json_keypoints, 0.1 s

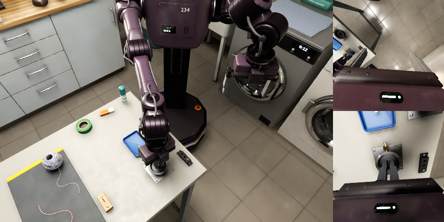R 713 -14 39, 6 2 -100, -65 76 -3, 6. L 546 241 256, 0 0 -100, 0 100 0, 110. Camera 1044 45 763, -61 -6 -79, -10 99 0
{"right": {"points": [705.9, -16.3, 159.2, 721.7, -24.1, 39.8, 704.9, -4.2, 39.2]}, "left": {"points": [546.2, 241.4, 376.4, 546.0, 306.4, 256.4, 546.1, 176.4, 256.4]}}

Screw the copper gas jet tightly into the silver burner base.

{"right": {"points": [704.9, -16.4, 159.4, 715.7, -25.5, 39.6, 710.0, -1.8, 39.8]}, "left": {"points": [546.0, 241.8, 375.9, 545.7, 306.8, 255.9, 545.8, 176.8, 256.0]}}
